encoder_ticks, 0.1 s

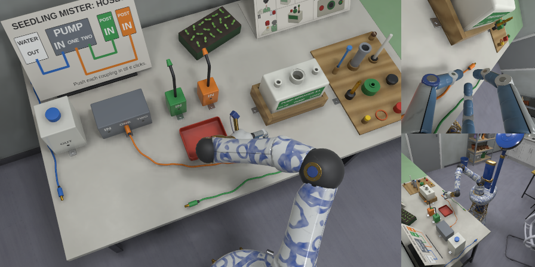R joints 58 51 60 115 85 -92 24, 444 -285 97, -9 -78 -62, -90 -21 39, 23, tips 0 -19 146, 16 9 146, -17 10 147. Torso joints 459. Base. Camera 175 170 1242, 32 -25 -91, -58 -81 2
2709,2629,2731,3355,3015,1004,2321,23,0,-19,146,16,9,146,-17,10,147,459,0,0,2048

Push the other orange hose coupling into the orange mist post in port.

2734,2659,2702,3317,3031,1001,2341,23,0,-20,146,16,9,146,-17,10,147,459,0,0,2048
